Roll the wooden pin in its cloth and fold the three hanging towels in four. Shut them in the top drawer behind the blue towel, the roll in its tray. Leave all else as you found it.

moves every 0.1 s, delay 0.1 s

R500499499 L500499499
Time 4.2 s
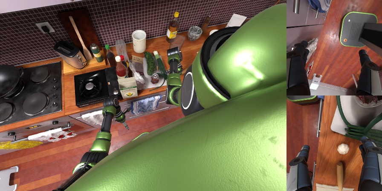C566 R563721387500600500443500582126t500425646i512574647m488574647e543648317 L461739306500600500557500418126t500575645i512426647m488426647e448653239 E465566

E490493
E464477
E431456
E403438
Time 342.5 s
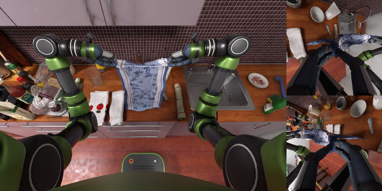C560 R534605357439575526579558518000t500492646i512504647m488503648e569643296 L467605358561575525579442480000t500507645i512496647m488497647e432643298 E500560

R498477465496499500500 L497477465496500500500
R498482465495499501500 L497482465496500500500
R498487467495500501500 L497487467496500500500
R498492468496500500500 L497492468496500499500
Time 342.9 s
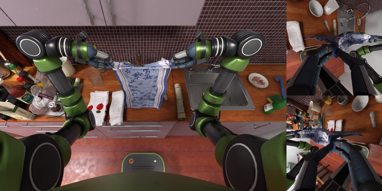C560 R534597346439576523579559516000t500492646i512504647m488503648e570642297 L466597347561576521579441483000t500507645i512496647m488497647e429641299 E500560

R497496469496500500500 L498496469496500499500
R497498469496500500500 L498498469496500500500
R497499470496500500500 L498499469496500500500
R498499473496500500500 L498499473496501500500
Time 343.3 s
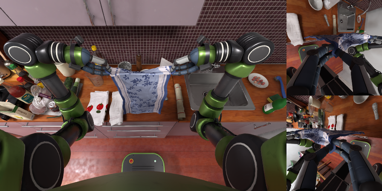C560 R533595336439577519579560513000t500492646i512504647m488503648e571643296 L465595337562577518579440485000t500507645i512496647m488497647e428642297 E500560

R499499479 L498500479
R499500487 L499500487498500500500
R500500493499499500500
L500499497499500500500
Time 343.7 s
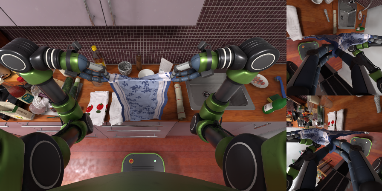C560 R532595329439577517579560511000t500492646i512504647m488503648e571644294 L464595329562577515579440487000t500507645i512496647m488497647e427643295 E500560

L500499499
R500499499
hold
hold
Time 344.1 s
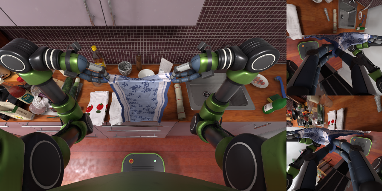C560 R532595328439577516579560511000t500492646i512504647m488503648e571644293 L464595329562577515579440488000t500507645i512496647m488497647e427643295 E500560

hold
R500499497 L500499497
hold
hold
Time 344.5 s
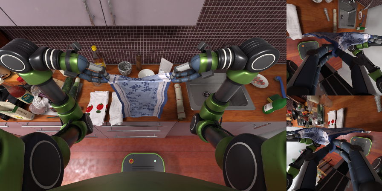C560 R532595328439577516579560511000t500492646i512504647m488503648e571644294 L464595329562577515579440488000t500507645i512496647m488497647e427643295 E500560

hold
hold
hold
hold
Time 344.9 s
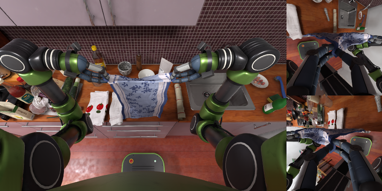C560 R532595328439577516579560511000t500492646i512504647m488503648e571644294 L464595329562577515579440488000t500507645i512496647m488497647e427643295 E500560

hold
hold
hold
hold
